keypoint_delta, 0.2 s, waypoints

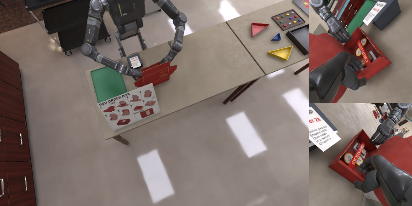R -173 1223 681, 8 98 -18, 91 0 41, 30, tips 15 24 124, 21 69 125, 4 69 125, -12 70 122, -27 72 109. L 58 1222 787, 8 98 -18, 91 0 41, 30, tips 15 -24 124, 21 -69 125, 4 -69 125, -12 -69 121, -27 -72 109. Base. Camera 1309, -3 94 35, 100 3 0

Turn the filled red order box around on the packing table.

R500520500496501498504501502t500501500i500501500m500500500r500500500l500500500 L499521501501499499501499498t500499500i500500500m500500500r500500500l500500500 B500501500
